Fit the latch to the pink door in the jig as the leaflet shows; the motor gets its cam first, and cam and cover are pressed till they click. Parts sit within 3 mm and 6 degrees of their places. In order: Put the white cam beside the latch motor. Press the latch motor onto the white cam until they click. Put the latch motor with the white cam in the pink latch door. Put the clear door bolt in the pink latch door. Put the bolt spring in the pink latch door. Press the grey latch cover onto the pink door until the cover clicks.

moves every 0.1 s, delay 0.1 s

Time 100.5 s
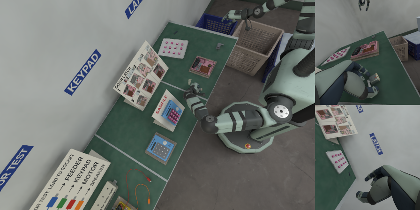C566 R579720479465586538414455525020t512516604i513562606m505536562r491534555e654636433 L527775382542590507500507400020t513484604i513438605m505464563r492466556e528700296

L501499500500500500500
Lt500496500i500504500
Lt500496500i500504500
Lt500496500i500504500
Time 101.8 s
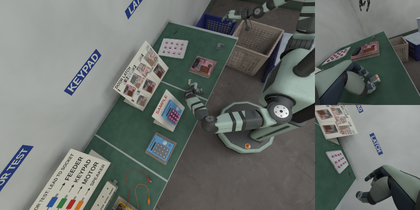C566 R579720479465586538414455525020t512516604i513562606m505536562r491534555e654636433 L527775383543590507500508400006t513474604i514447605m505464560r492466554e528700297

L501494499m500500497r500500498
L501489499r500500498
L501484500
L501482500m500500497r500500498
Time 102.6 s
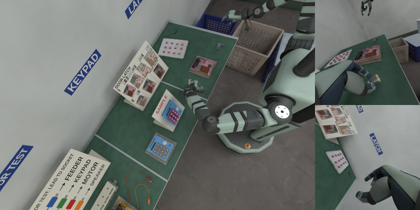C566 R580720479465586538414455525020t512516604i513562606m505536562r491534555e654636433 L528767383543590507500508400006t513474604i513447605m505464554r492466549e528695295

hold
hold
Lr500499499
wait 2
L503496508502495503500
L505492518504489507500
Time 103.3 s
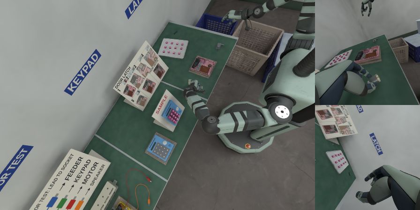C566 R579720479465586538414455525020t512516604i513562606m505536562r491534555e654636433 L527766383543590507500508400007t513474604i513447605m505463553r492464547e528695295

L508488526506483509500
L510486531508479511500
L510486533508478511500e499503510
Re498500501 L510486535508478511500e498504520
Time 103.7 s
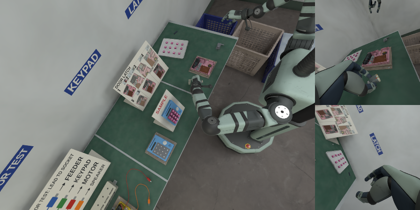C566 R580720479465586538414455525020t512516604i513562606m505536562r491534555e654636433 L530762394527594523522517404007t513474604i513447605m505463553r492464547e528695294

L510487538507477508500e498502533
L511490541506475504500e500502546
L511495544505475499500e504506555
L510498545505476494500e508508559
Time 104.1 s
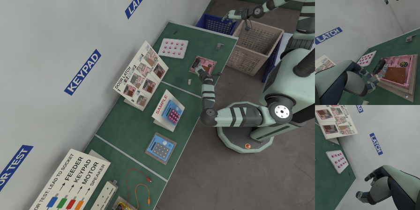C566 R579720479465586538414455525020t512516604i513562606m505536562r491534555e654636433 L533757411506593537551530419007t513474604i513447605m505463553r492464547e527696307

L510502544504478489500e514513556
L509505543503479485500
L508511541502480483500
L507515538502482484500
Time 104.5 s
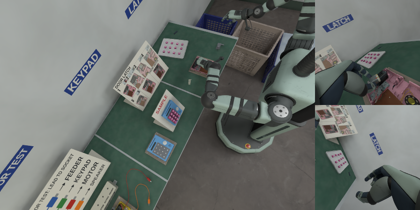C566 R580721479465586538414455525020t512516604i513562606m505536562r491534555e654636432 L537758431505589544578524443007t513474604i513447605m505463553r492464547e532701332

L505519523502489490500
L502520508501495496500
L500513500
hold
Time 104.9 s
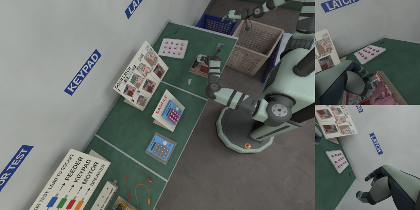C566 R580721479465586537414455525020t512516604i513562606m505536562r491534555e654636432 L539766443511587548590511459006t513474604i513447605m505463553r492464547e539708344

hold
hold
hold
L500499498
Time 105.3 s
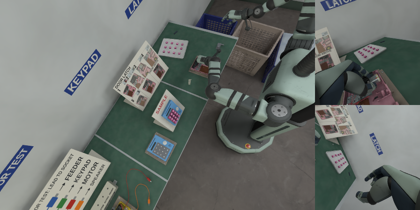C566 R580720479465586537414455525020t512516604i513562606m505536562r491534555e654636432 L539767443511587548590511459006t513474604i513447605m505463553r492464547e540708345

hold
hold
hold
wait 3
L500499498
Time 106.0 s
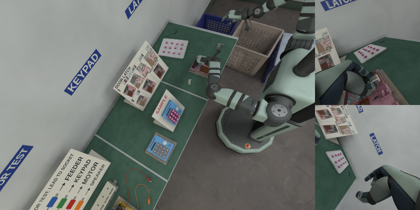C566 R580721479465586537414455525020t512516604i513562606m505536562r491534555e654636432 L539767443511587548590511459006t513474604i513447605m505463553r492464547e540708345

hold
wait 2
L502502498502501499500
L503506497504501497500
L504508497505501497500
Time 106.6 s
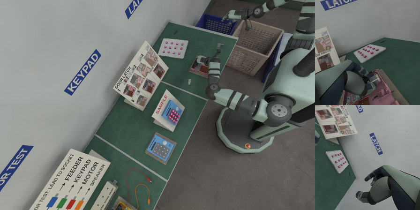C566 R580721479465586537414455525020t512516604i513562606m505536562r491534555e654636432 L539768443512586549590511458007t513474604i513447605m505463553r492464547e539709344

L504506498505501497500
L503505498
L502504499
L501503500
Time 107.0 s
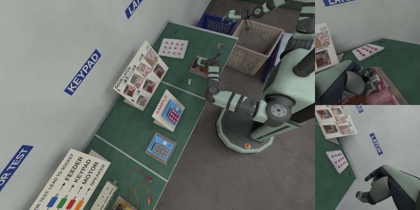C566 R580721479465586537414455525020t512516604i513562606m505536562r491534555e654636432 L540771442516583553590510458006t513474604i513447605m505463553r492464547e538711341

L500502499
L500501499
L500501498
L500500498500501501500
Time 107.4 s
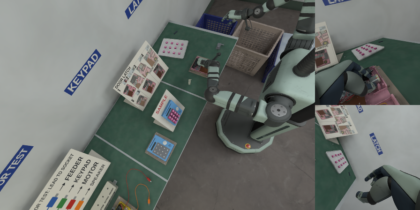C566 R580721479465586537414455525020t512516604i513562606m505536562r491534555e654636432 L541772443516583553590510458006t513474604i513447605m505463553r492464547e538712341

L500499498498501502500e501501501
L500498499495500503500e505500507
L501499500492500505500
L502499501491500505500
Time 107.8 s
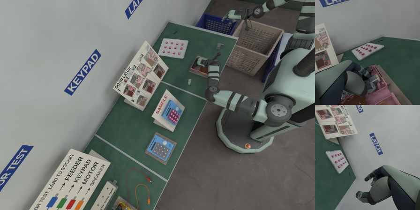C566 R580720479465586538414455525020t512516604i513562606m505536562r491534555e654636433 L540772442513586549589511457006t513474604i513447605m505463553r492464547e539712342

L502499501492500505500
hold
hold
hold
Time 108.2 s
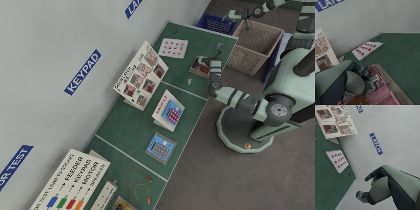C566 R580721479465586537414455525020t512516604i513562606m505536562r491534555e654636433 L541773443508591541589512455007t513474604i513447605m505463553r492464547e542710348

hold
hold
Lt500492498i501508498
Lt500497499i500503499
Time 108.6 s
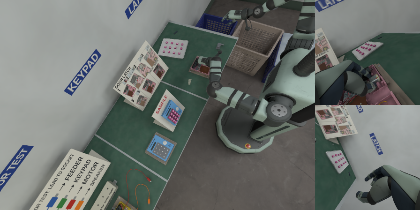C566 R580721479465586537414455525020t512516604i513562606m505536562r491534555e654636433 L541772443508591541589512455007t513474604i513447605m505463553r492464547e542710348

Lt500501500i500499500
hold
Lt500501500i500499500
Li500499500
